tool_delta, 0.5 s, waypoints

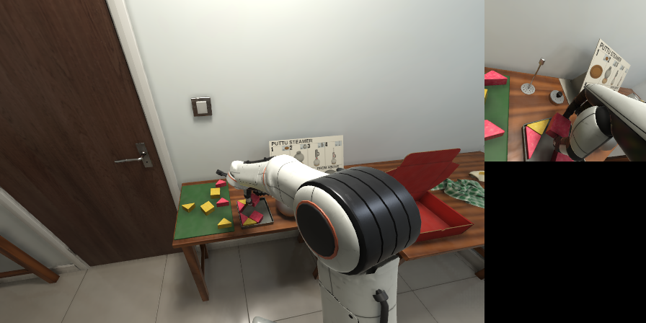R 57 647 582, 1 100 1, 56 -1 83, 26, tips 21 35 177, 22 101 178, 9 64 89, -15 60 80, -31 59 72. Camera 1522, 0 59 81, 100 0 0

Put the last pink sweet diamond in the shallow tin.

R499498508499502502484t501511498i501490498m500499500r500500500l501500500
